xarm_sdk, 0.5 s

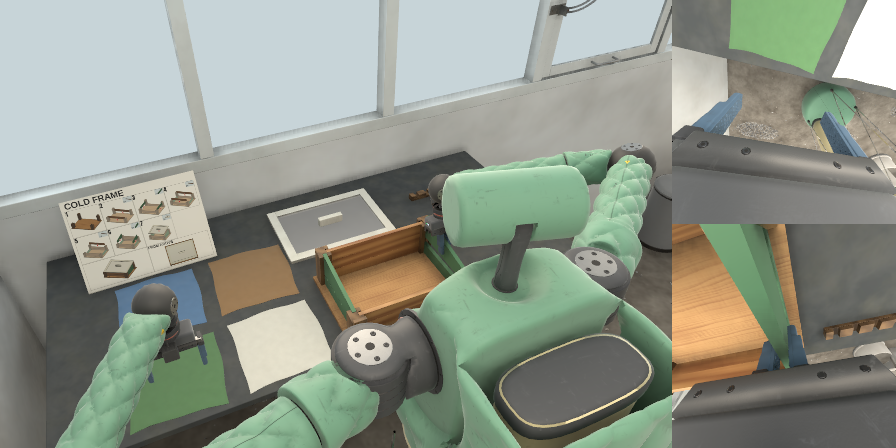R 597 -273 111, -21 0 -98, 0 -100 0, 12. L 395 570 232, 0 0 -100, 0 -100 0, 110. Base. Camera -419 497 1235, 72 -29 -63, -39 -92 -3
right.set_servo_cartesian([597.2, -272.5, 110.8, 179.7, 12.3, 0.1])
right.set_gripper_position(90)
left.set_servo_cartesian([395.2, 569.8, 232.4, 179.8, 0.2, -0.2])
left.set_gripper_position(850)
base.move(0.0, 0.0, 0.0)

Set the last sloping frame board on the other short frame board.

right.set_servo_cartesian([597.4, -272.6, 91.7, 179.4, 14.2, 0.0])
right.set_gripper_position(0)
left.set_servo_cartesian([395.1, 569.6, 232.6, 179.8, 0.2, -0.2])
